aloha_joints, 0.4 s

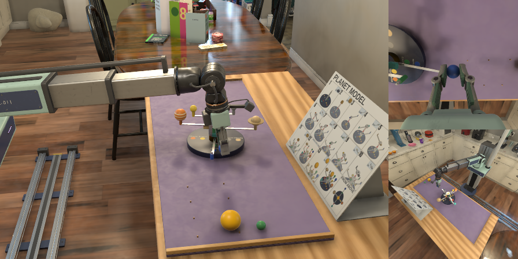R joints 12 96 160 160 1 -88 -12, 841 -164 109, 14 0 -99, 0 -100 0, 27. Torso joints 612. Camera 594 -1371 819, 12 88 -47, 99 -14 -2
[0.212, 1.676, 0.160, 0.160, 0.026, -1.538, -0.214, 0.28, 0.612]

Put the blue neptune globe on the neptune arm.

[0.174, 1.677, 0.143, 0.143, 0.024, -1.541, -0.177, 0.00, 0.612]
